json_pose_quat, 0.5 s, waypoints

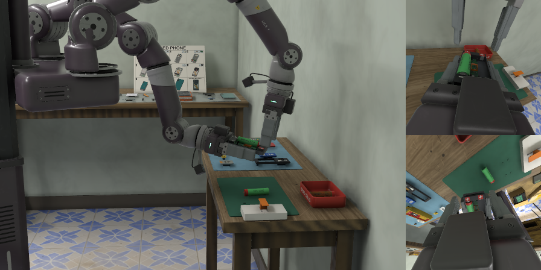R 485 -317 141, -12 14 -98, -76 -65 0, 72. L 460 -287 101, 63 -75 -19, -76 -65 1, 61. Base. Camera -394 -1396 467, 52 83 -22, 85 -53 0
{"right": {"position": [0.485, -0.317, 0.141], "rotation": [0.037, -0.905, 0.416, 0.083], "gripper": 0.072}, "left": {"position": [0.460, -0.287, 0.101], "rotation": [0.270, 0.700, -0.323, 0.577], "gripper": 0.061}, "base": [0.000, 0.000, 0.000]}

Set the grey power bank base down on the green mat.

{"right": {"position": [0.482, -0.312, 0.114], "rotation": [0.038, -0.904, 0.417, 0.088]}, "left": {"gripper": 0.051}}
